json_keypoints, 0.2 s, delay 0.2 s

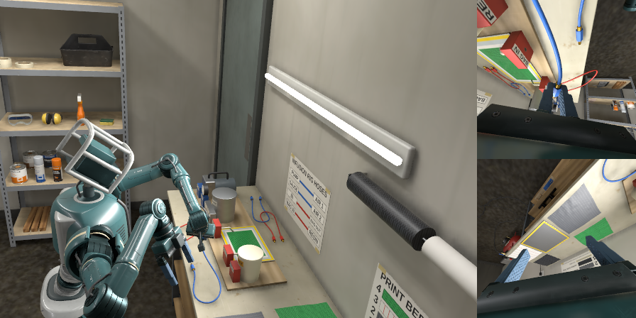R 306 -344 326, 39 -27 -88, 56 83 -1, 110. L 461 64 157, 23 59 -77, -93 37 1, 14. Base. Camera 133 -1362 1137, 28 88 -39, 96 -28 7
{"right": {"points": [259.5, -311.6, 432.0, 269.9, -397.8, 326.7, 342.7, -290.1, 325.9]}, "left": {"points": [433.3, -6.8, 249.9, 445.2, 70.6, 157.3, 476.4, 58.2, 157.1]}, "base": [0.0, 0.0, 0.000]}

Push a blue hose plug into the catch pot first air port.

{"right": {"points": [259.2, -311.9, 432.0, 269.7, -398.0, 326.7, 342.4, -290.3, 326.0]}, "left": {"points": [404.1, -5.4, 296.7, 450.1, 71.7, 216.5, 466.2, 59.3, 216.4]}}
